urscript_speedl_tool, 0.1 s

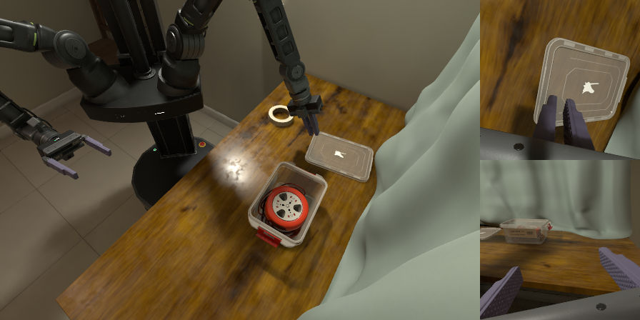R -460 584 422, 89 12 -44, -41 -23 -88, 110. L 284 656 621, 45 87 -22, 77 -50 -40, 12. Camera 742, 0 80 59, 100 0 0

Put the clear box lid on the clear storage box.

speedl(in_tool([0.000, 0.000, 0.000, 0.00, 0.00, 0.00]), a=5) # right
rq_move(0) # right
speedl(in_tool([0.000, 0.000, 0.000, 0.00, 0.00, 0.00]), a=5) # left
rq_move(227) # left
